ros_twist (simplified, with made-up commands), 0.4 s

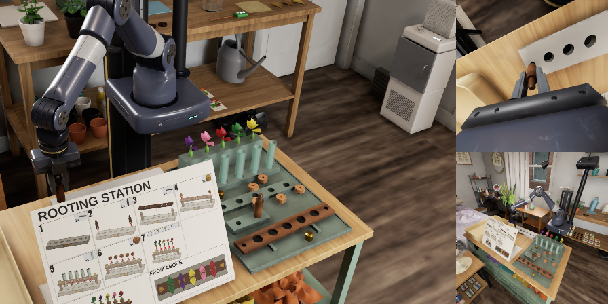R 411 -440 92, 0 1 -100, 8 100 1, 20. Base. Camera 1536 -715 1019, -67 47 -58, 53 85 8

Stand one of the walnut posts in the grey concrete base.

twist: {linear: {x: 0.001, y: 0.004, z: -0.020}, angular: {x: -0.02, y: 0.02, z: 0.00}}
gripper: {position: 0.000}
cmd_vel: {linear: {x: 0.000, y: 0.000}, angular: {z: 0.000}}
